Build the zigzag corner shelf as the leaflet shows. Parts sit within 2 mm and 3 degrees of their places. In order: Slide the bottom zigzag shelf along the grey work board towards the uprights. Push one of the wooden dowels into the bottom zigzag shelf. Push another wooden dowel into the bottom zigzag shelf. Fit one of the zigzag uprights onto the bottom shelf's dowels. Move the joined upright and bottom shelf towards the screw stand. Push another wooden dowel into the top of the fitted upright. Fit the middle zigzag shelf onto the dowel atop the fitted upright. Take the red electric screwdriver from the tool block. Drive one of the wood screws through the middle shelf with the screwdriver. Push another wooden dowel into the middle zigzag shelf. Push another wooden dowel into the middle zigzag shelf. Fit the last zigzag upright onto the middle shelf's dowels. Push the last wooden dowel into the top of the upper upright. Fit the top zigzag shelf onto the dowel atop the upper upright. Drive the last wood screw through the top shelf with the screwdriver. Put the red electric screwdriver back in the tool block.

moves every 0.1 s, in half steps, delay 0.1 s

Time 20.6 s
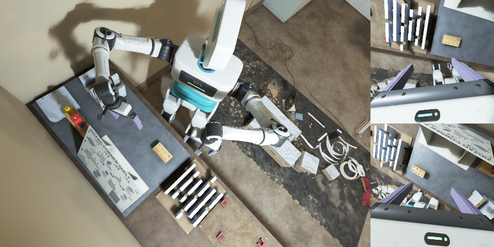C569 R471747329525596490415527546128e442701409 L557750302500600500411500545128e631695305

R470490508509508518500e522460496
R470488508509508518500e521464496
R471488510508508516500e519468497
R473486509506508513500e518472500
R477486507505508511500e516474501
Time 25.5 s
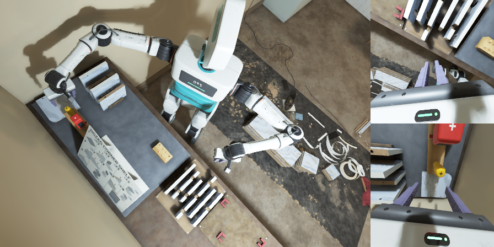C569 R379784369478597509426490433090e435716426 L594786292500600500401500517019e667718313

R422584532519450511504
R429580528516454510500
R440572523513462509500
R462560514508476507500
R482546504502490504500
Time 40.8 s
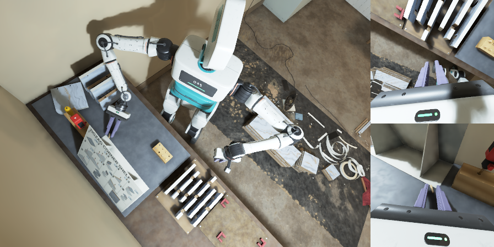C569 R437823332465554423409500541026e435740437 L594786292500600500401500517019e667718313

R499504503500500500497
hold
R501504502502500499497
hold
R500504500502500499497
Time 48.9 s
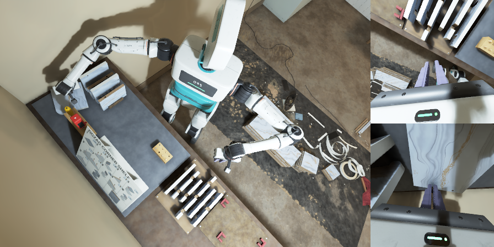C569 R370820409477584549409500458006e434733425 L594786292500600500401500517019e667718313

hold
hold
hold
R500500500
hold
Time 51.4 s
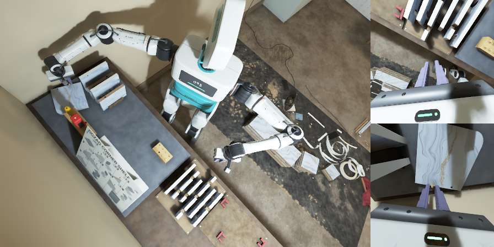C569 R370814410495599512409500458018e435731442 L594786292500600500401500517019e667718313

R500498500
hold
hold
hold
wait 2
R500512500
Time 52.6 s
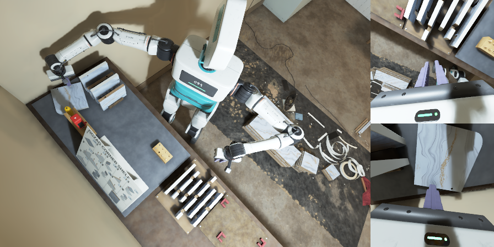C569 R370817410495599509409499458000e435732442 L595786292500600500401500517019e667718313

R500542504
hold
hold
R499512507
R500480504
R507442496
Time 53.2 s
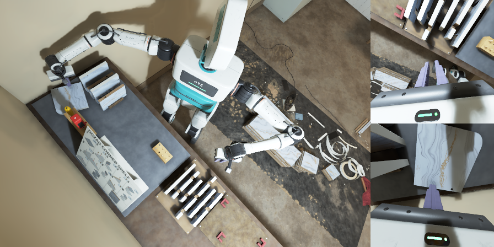C569 R370817410495600509409499458000e435732442 L595786292500600500401500517019e667718313

R523414479500502500510
R550430453503506501506
R573460426504508500507
R584472413504510500500
R588472412504510500508e496484475
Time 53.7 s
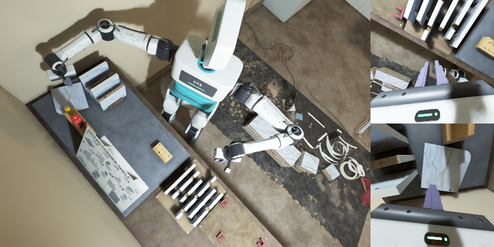C569 R379802401495599511408500461000e436729446 L594786292500600500401500517019e667718313

R589474413504508500500e493480463
R588474412504508498503
R589476413504510498500
R591478413504510500503
R594480415504510500500
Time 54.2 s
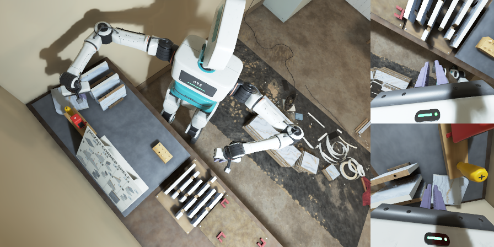C569 R403794376496599515405500469008e434724436 L594786292500600500401500517019e667718313

R597484421502510499500
R601488425502510499500e506478430
R602492427504508500503
R604494431504508500500
R608500435504510498500
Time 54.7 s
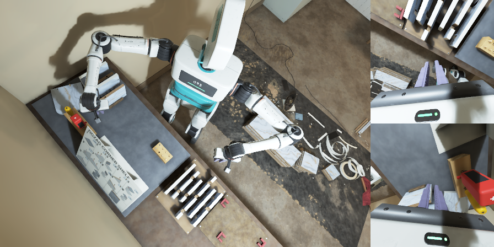C569 R430790355496598519403501478014e435720416 L594786292500600500401500517019e667718313

R610504439502510499500
R613508444503510501500
R614510446503510501500e534494420
R615512448503510501503e540496420
R616512449502508499500e547500419
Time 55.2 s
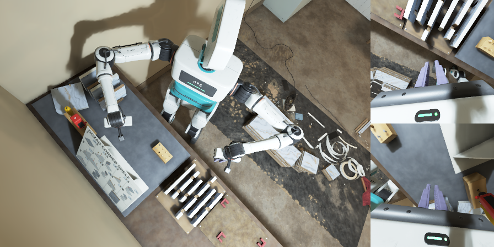C569 R461791338497597523401501487014e442718394 L594786292500600500401500517019e667718313

R616512449504508498500
R615512448504510500500
R616512449503510501500
R616512449502508499500
R614514450502508499500
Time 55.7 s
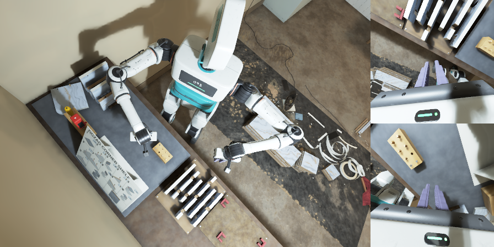C569 R493795324499596527400500495017e459720371 L594786292500600500401500517019e667718313

R606520452503508501500
R593528458501508502503
R558538473
R523542488499502498500
R503528496
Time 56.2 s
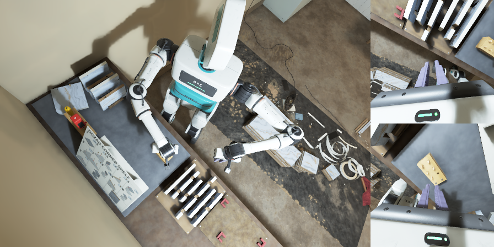C569 R519801313500595530400499502020e480726356 L595786292500600500401500517019e667718313

hold
hold
hold
hold
R500518500
R500534500
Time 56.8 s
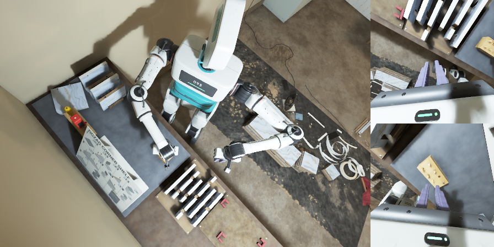C569 R519805312501595530400500503020e481728356 L594786292500600500401500517019e667718313

R498536501
R499530498
R499526498
R500522500
R498514501
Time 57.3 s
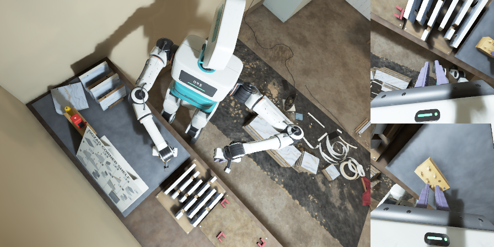C569 R519813312501595530400500503020e482733355 L594786292500600500401500517019e667718313

hold
R500500500
R502500499498500501480
hold
hold
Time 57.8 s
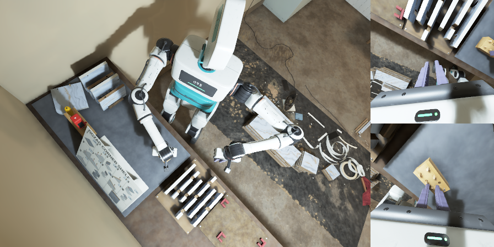C569 R519815312501596529400500503020e482733356 L594786292500600500401500517019e667718313

hold
hold
hold
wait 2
R500470500
R493440504502498499500
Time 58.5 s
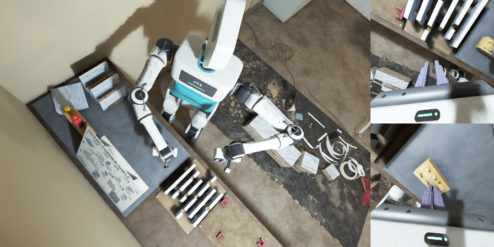C569 R519815312501596529400500502006e482733356 L594786292500600500401500517019e667718313

R461438521500492500500
R428452540500486500500
R404466554502480499500e419466549
R393478560503478501500e419472558
R390484561503478501500e421480566
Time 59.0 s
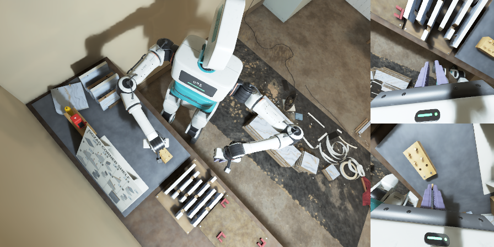C569 R502801321497596528400500490006e468724363 L594786292500600500401500517019e667718313

R388484562503478501500e427482570
R390484561503476501500
R391484559502476499500
R390484561502478499500
R389484560501478502500
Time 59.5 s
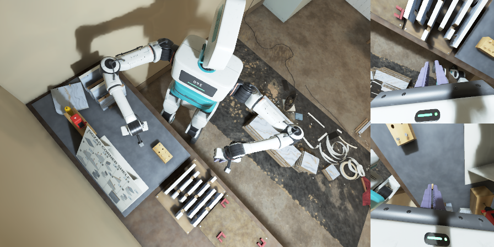C569 R472797338491596528405500469006e448719384 L594786292500600500401500517019e667718313

R389486560501476502500
R389488560501476502500
R389492560501478502500e473498585
R389494560503478501500e479502580
R391496559502476499500e484508580
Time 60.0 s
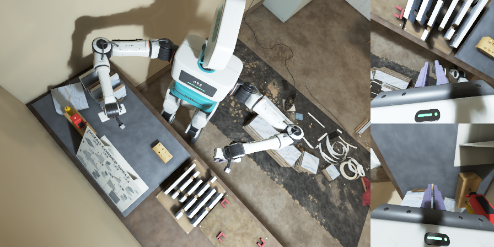C569 R441794355485596525414500449006e437719408 L594786292500600500401500517019e667718313

R390500561500476500500e488510580
R390504561501478502500e493514575
R389506560501478502500e497514566
R390510557501476502500e500514558
R390510557501476502500e503514555
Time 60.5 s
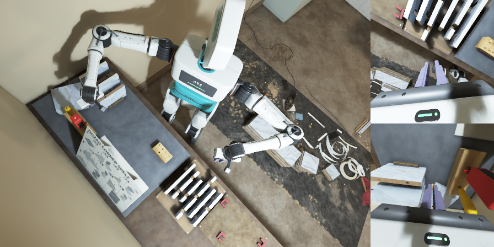C569 R411794371480596522427500432006e434722429 L594786292500600500401500517019e667718313

R389512560501476502500e503516547
R389514560500476500500e505510538
R391514559498476501500
R390510557499476503500
R390512557501476502500
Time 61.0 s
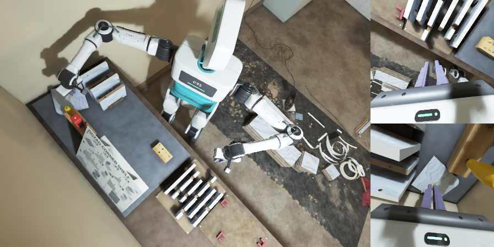C569 R381798388476596516444500417006e435725441 L594786292500600500401500517019e667718313

R392514556501478502500
R399516553499478503500
R410522544499480503500
R440532528499486503500
R471538510
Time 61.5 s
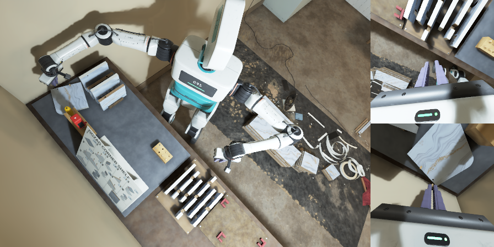C569 R354803403473596512461500408006e434728437 L594786292500600500401500517019e667718313

R491524500
R500508496
hold
hold
hold
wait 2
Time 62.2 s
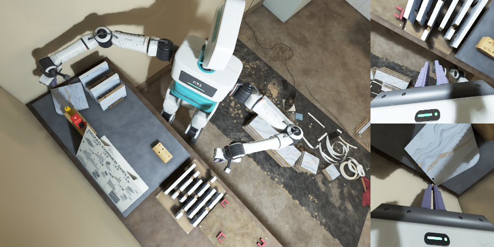C569 R352807403472595511462500408006e434730435 L594786292500600500401500517019e667718313

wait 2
R501518497
R503534496
R502536499
R502530499
R500522500
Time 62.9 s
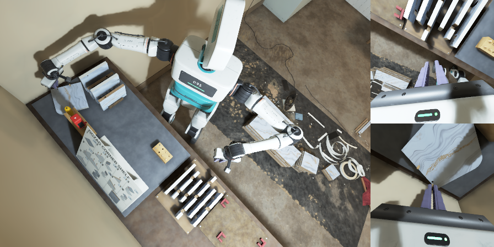C569 R353813403472595511462500408006e434731434 L594786292500600500401500517019e667718313

R500516500
R500514500
R499512498
R500508500
hold
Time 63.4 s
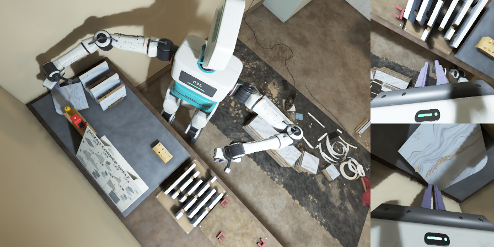C569 R353817403472595511462500408006e434733432 L594786292500600500401500517019e667718313

hold
hold
R500502500502500499500
hold
hold
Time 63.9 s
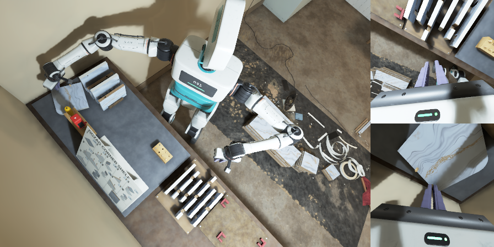C569 R353818403473596511462500408006e434733432 L594786292500600500401500517019e667718313

hold
R500504500
R500510500
hold
R500508500500500500512
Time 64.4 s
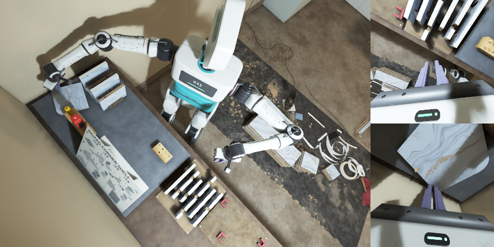C569 R353818403473595512462500408006e434734431 L595786292500600500401500517019e667718313

hold
R498504501
hold
R498498501
R494484501
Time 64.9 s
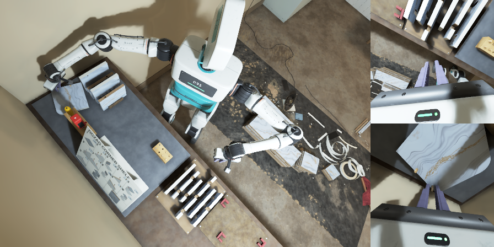C569 R353820403473595512462500408018e434734431 L594786292500600500401500517019e667718313

R488472504
R488470504
R491474504
R495484503
hold
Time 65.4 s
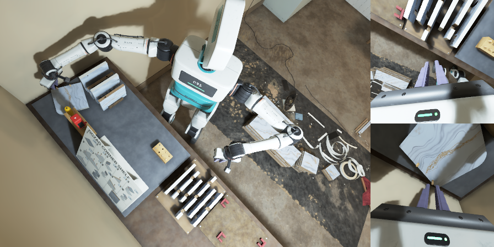C569 R351814404473595511462500408018e434733431 L594786292500600500401500517019e667718313

hold
R500500500500500500482
hold
hold
hold
hold
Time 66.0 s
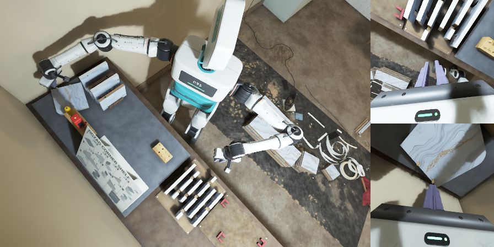C569 R350813404473595512462500408000e434732430 L594786292500600500401500517019e667718313

hold
R500502500
R500510500
R500518500
R500522500
R500524500
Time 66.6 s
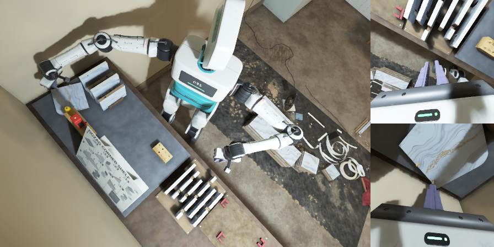C569 R350815404472595512462500408000e434733430 L594786292500600500401500517019e667718313

R500532500
R500536500
R500532500
R500532500
hold
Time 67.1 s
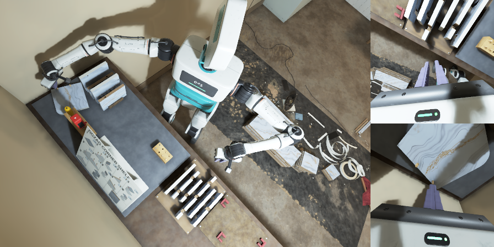C569 R350816404472595511462499408000e434734429 L595786292499600500401499517019e667718313

hold
R500504500
R500474500e498476514
R509436496497502499500
R529414486495508498510
R558426469488516495508
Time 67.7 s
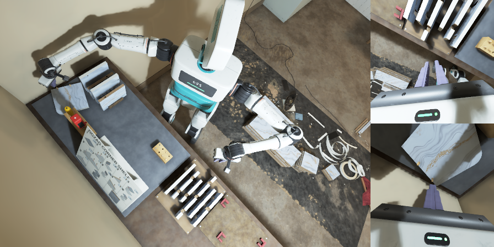C569 R352807403473596511461499408000e434730432 L594786292500600500401500517019e666718313

R584446454483524488511
R599454448480530487500
R604452444480532487506
R605452441479532486500
R605454441478532487505
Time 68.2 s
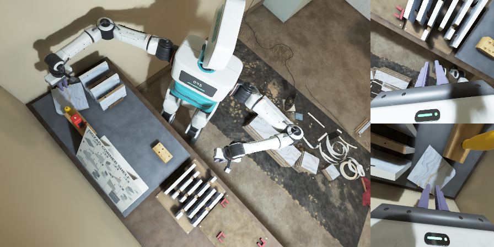C569 R376792390483598500439489421016e436726446 L594786292500600500401500517019e667718313

R605456441478532487500
R604456439479532484504
R602458436479532484500
R599460430478532487503
R597462425478532487500
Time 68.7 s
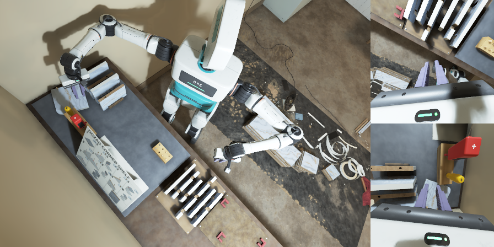C569 R403780373491598483417484446028e438727452 L594786292500600500401500517019e667718313

R596466419477532485503e498488487
R591474413477532485500e496482482
R586478408478532487500
R582484404478532487500
R575488400478532487503
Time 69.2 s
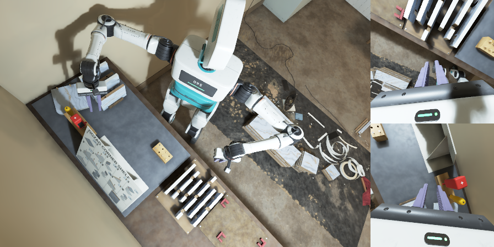C569 R428772350494594465404486477031e437724448 L594786292500600500401500517019e667718313

R571490396478532487500
R568494395478530487500e495474436
R562496400479528488500
R555496408479526490500
R542500428485522492500
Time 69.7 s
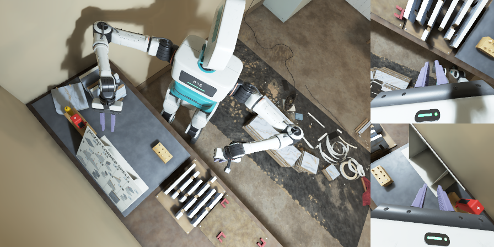C569 R446770322493586449400496507034e435718431 L594786292500600500401500517019e667718313

R529500450488516495500
R513498473
hold
hold
hold
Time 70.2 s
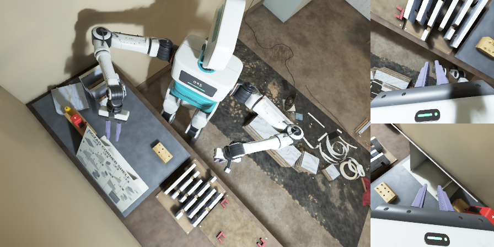C569 R452770313490583445401500517034e435716422 L594786292500600500401500517019e667718313

hold
hold
hold
R499502503
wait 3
B500500497
B500500488
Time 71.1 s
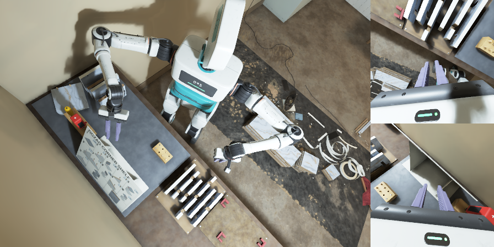C569 R452770313490583444401500517034e435716422 L594786292500600500401500517019e667718313

B500500475
R496500502 B500500462
L497500499 B500500451
B500500442
L498500501 B500500434
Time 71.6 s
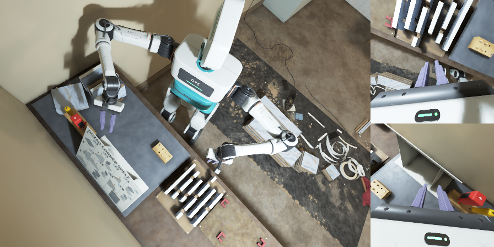C569 R441770327484583446404500527034e437716437 L581786290500600500404500528019e655718303

R499500503 B500500429
B500500426
B500500426
R500500500500502500500 B500500428
L500500500 B500500432
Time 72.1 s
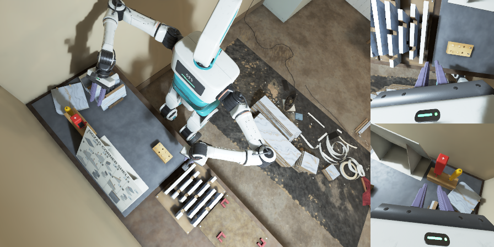C569 R423770365471583452415500552034e449716473 L548786292500600500415500552019e623718284

B500500439
B500500448
R501500497 B500500458
B500500470
R501500497 L502500499 B500500483
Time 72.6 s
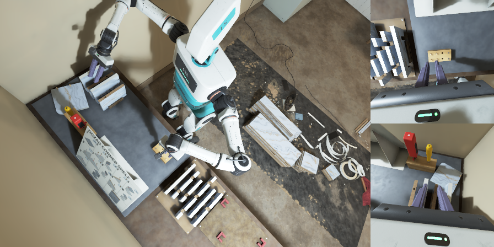C569 R417770398460582460429500570034e465716497 L522786299500600500428500570019e594718276

R500500496500498500500 L504500498
hold
hold
hold
hold
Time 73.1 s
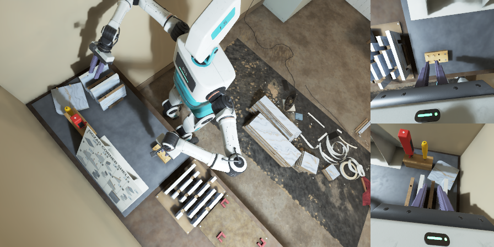C569 R417770402460582460430500571034e468716500 L520786301500600500430500572019e590718275

R501508511500502500500
R501516520
R499522516500502500500
R501522506
R500514500
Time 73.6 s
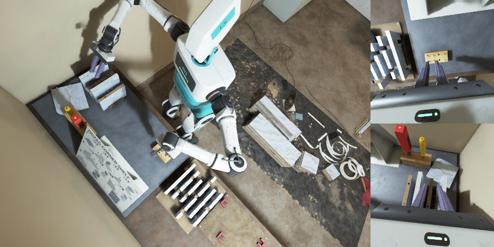C569 R417773405459582461431500573034e469718502 L520786301500600500430500572019e590718275

hold
R500500500
hold
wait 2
R501526497
R501552493
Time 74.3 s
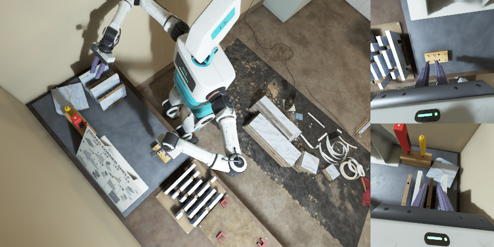C569 R417775405459582461431500573034e469719502 L520786301500600500430500572019e590718275

R500566496
R499570498
R500570500
R500568500e494514492
R501562502
